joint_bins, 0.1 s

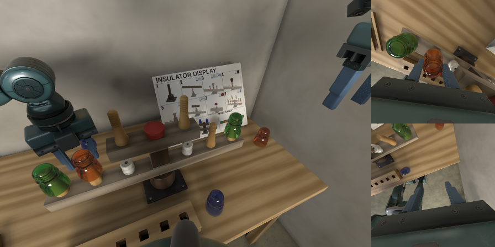R joints 140 62 -110 108 -61 106 32, 372 -298 376, 1 0 -100, 24 -97 0, 59. L joints 104 65 -97 125 98 -92 98, 364 255 208, 0 0 -100, 62 -78 0, 46. Torso joints 356. Base. Head 0 40. Camera 114 0 533, 76 0 -64, 0 -100 0

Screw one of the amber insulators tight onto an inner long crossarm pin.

128 128 128 128 128 128 128 137 127 128 130 127 128 128 88 88 128 128 128 128 128 128
